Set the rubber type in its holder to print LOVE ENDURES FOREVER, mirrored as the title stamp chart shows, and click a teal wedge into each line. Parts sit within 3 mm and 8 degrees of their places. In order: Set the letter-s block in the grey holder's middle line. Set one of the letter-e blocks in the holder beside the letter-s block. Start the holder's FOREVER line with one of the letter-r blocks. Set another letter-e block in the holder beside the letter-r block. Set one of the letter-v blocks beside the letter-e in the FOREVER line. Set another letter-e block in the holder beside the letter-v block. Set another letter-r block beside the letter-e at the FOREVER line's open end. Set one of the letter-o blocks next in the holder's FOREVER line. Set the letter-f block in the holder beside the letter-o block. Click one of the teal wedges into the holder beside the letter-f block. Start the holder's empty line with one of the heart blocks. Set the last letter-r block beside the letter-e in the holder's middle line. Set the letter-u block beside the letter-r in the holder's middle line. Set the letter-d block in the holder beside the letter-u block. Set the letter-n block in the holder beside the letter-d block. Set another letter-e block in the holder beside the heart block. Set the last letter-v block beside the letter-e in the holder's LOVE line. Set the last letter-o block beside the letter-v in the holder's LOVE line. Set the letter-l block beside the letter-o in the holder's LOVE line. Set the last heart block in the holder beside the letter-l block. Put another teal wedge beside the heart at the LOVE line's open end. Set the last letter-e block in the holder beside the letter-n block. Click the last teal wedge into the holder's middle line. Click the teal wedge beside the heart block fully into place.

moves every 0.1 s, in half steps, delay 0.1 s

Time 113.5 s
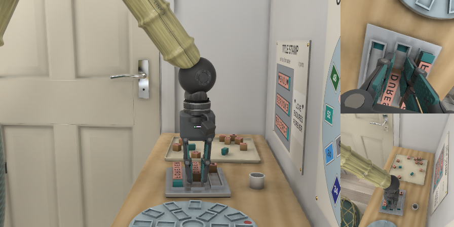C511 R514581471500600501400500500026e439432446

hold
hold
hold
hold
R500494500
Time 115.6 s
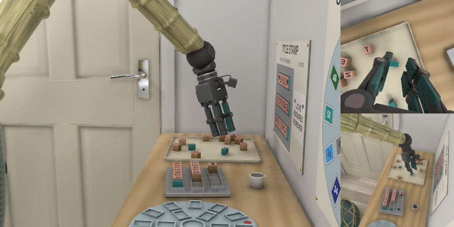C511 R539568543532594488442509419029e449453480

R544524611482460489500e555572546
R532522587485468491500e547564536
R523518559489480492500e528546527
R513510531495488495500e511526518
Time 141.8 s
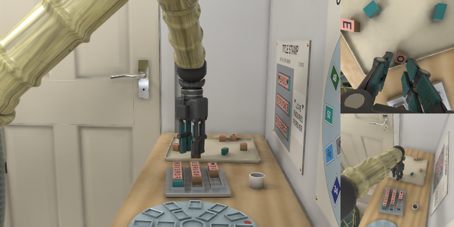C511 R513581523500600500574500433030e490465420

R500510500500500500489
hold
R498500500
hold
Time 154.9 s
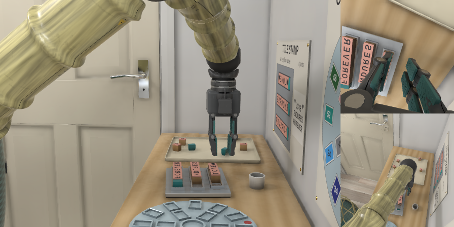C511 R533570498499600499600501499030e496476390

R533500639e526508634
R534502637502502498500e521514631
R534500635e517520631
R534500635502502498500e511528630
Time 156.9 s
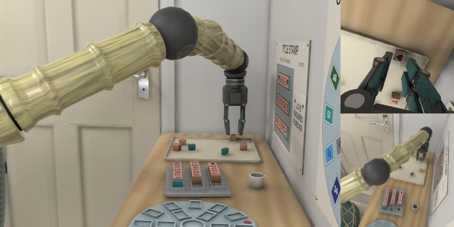C511 R551579574500600500600500492030e500500468

R498524500
R498514502
R498506502500500500489
hold
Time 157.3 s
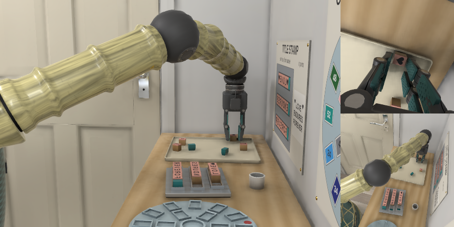C511 R551582575500600500600500492029e500501468

hold
R500498500500500500496
R500490500
R500478500
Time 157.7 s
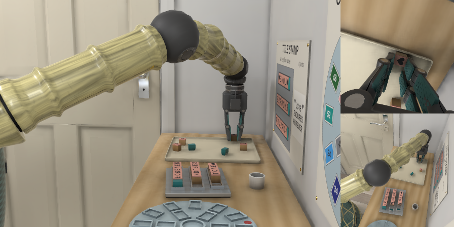C511 R551582574500600500600500492021e500501468

R498462500
R499448496
R495446481e496470473
R489456456e505462446
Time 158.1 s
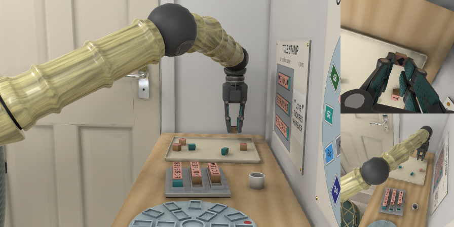C511 R551572573500600500600500492021e499496466

R482472424500498500500e510450415
R475486394e513446387
R469496373500498502500e512448368
R466500363500496502500e505454361
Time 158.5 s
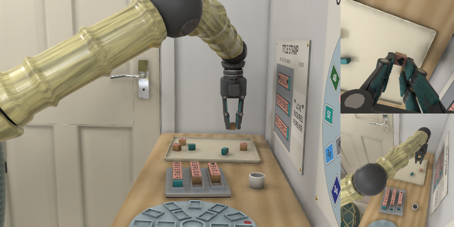C511 R546569552501600500600499493021e501485443

R464498362500496502500e499460362
R467498361e495468363
R467498361498496502500e490474365
R467500361e486482366
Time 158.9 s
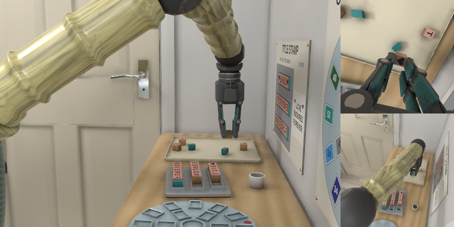C511 R539569522501600501600499496021e500477413

R467500361497498504500e480490363
R465500358497498504500e474496362
R465502360500496502500e468504363
R466506363498496502500e464512364
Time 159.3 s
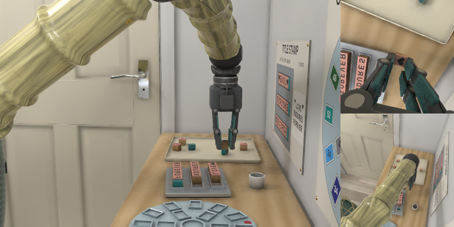C511 R532569492501600501600499498021e494476382

R467508371498496502500e465522372
R471510384e466528387
R479512409498498502500
R486510439
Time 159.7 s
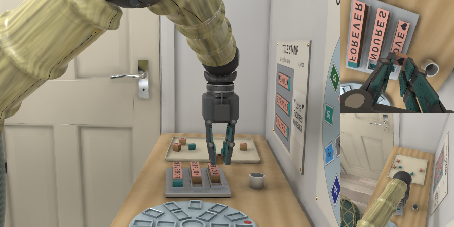C511 R526571468500600502600500500021e487481357

R493506468
R496504485
hold
hold
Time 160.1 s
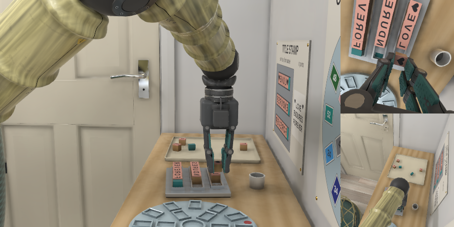C511 R525572463500600500600500501021e486483354

hold
R499498504
R499500504
R500512502498500500500
R498524500496498499500
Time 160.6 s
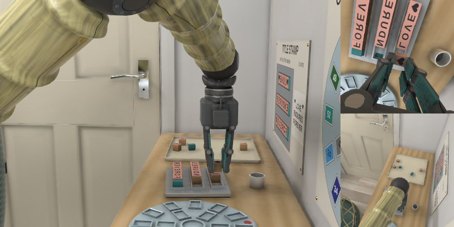C511 R525572463500600500600500500021e486482354

R500526502
R499524504
R499520506e510510504
R499518508
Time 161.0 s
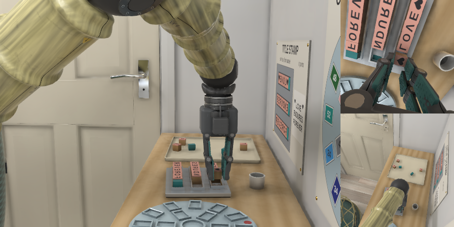C511 R525578464500600498600500501021e488483357

R499514506
R499508504
R500504502
hold
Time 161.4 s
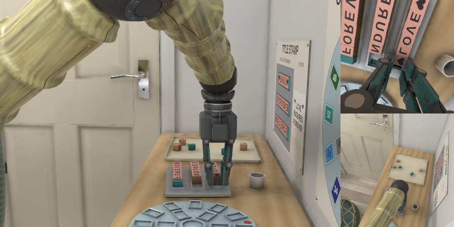C511 R525580465500600499600500501021e489484358

hold
hold
R500500502500500500514
R500500502500500500509
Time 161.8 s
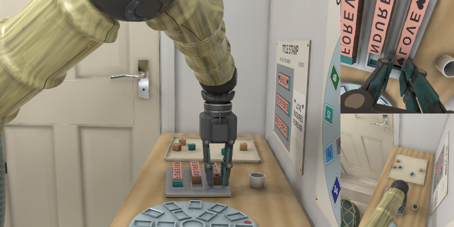C511 R525580465500600499600500501028e489484358

hold
R498498500
hold
R500488500
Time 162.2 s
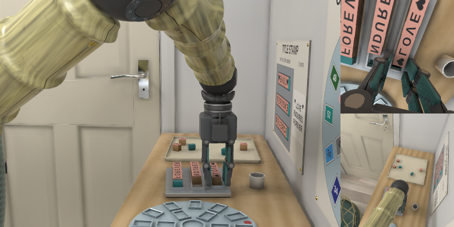C511 R525580465500600499600500501030e489484358

R500478502
R499464506
R497458516
R496462538500498500500e504480527
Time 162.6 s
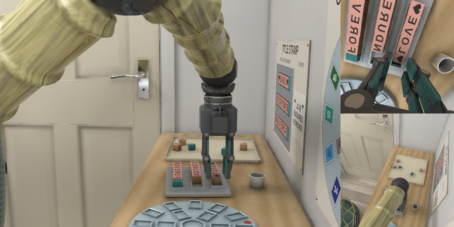C511 R525574466500600499600500501030e487481358

R491472563500496500500e513478553
R488486595500494500500e522474585
R486494617500494500500e528472610
R484498631500494500500e530476623
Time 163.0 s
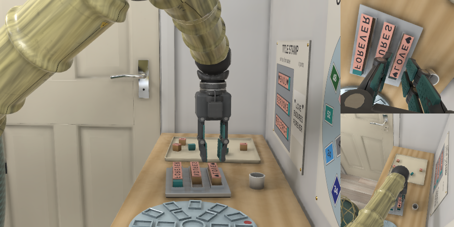C511 R522570485500600498600500505030e492475375

R483500637502492500500e527482626
R482502641502492500500e523490630
R482502641502492500500e517496629
R482506641502492498500e513502628
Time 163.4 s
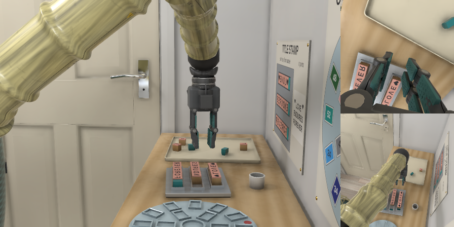C511 R519570514499600498599501511030e496473404

R483512635504492499500e512510624
R486518617504494499500e508516607
R490524596502494500500e506518588
R493520566e504516563
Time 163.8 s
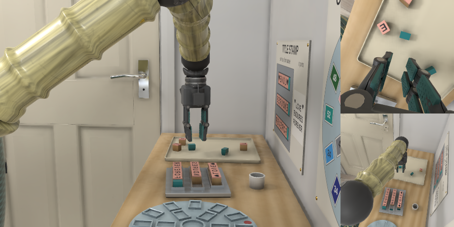C511 R515574540499600499599501516030e498476428

R495516540e504512535
R497508516
R499502504
hold
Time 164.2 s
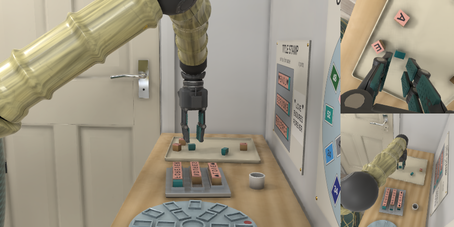C511 R515576545499600499599501516030e499477433

hold
R500510500500498500500
R500520500
R500526500
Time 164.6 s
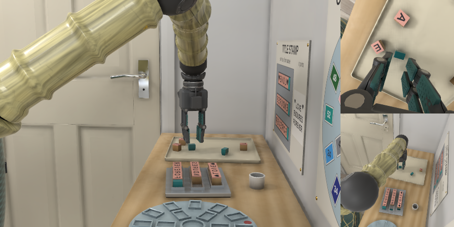C511 R515578545499600499599501517030e499478434

R500524498
R500518498
R500510498502500500489
R498504502
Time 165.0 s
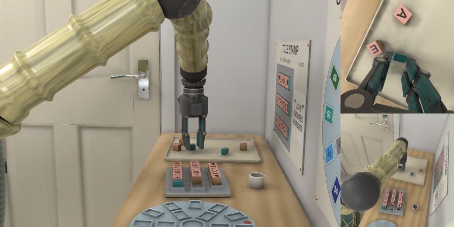C511 R515582545499600500599501517030e500479434

hold
hold
R500498500500500498496
R500486500
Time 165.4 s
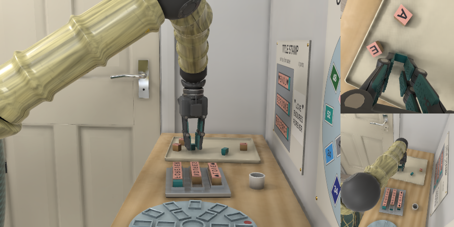C511 R515582545500600500599500517021e500479434

R500470500
R500454500e494488489
R501446494e493486483
R502452476
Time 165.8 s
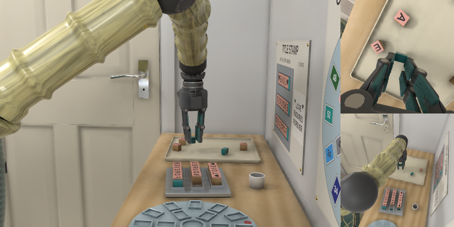C511 R515573544500600501599500517021e498476431

R503462458498502502500
R507478432500504502500
R511494409500506500500e498492413
R513500385500506500500e498496392
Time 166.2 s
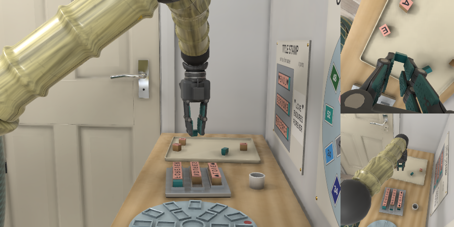C511 R516568531500600501599500515021e497473417

R514500370498508502500e494498379
R515498363498508502500e487500370
R515500363498508500500e483508369
R515500363498508500500e477514368
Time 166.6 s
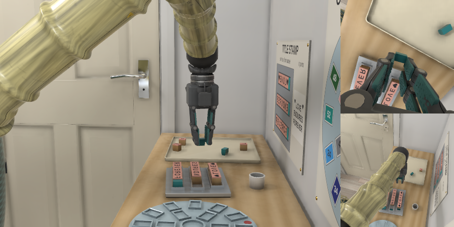C511 R520568502500600501600500509021e495473390

R515500361498508500500e471520369
R515502365498506502500e469526373
R513504372498506502500e469532383
R512508394498506500500e471532404
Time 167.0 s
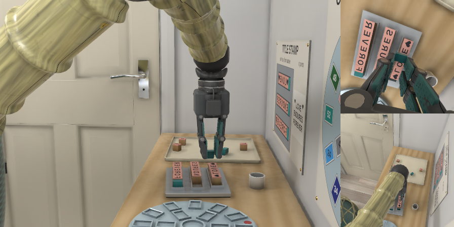C511 R523569473500600501600500504021e488479362

R510512416498506500500e478530427
R507512444e485520455
R504508466e490512474
R501504484e496506489
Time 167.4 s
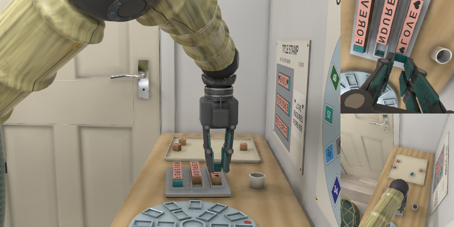C511 R525571460500600501600500501021e484484350

Re500502498
R500498500
hold
R500502502500500500490
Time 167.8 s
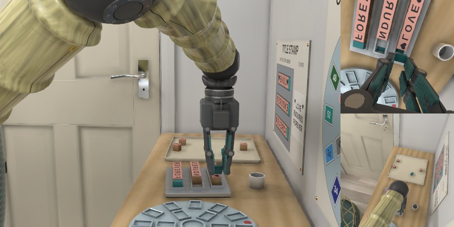C511 R525571459500600501600500501021e484485349

R501510504
R501520504500502500500
R499524504
R499524504
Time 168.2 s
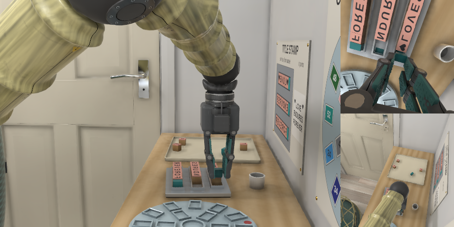C511 R525575460500600501600500500021e485485350

R499522504
R499520504
R498518502
R500518502e506510501
